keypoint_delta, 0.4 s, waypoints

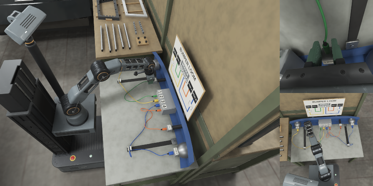R 107 1033 854, 12 99 2, -18 0 98, 25. Base. Camera 1092, 2 81 58, 100 -3 0

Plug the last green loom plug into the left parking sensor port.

R480460494501500500501500500 B500500500
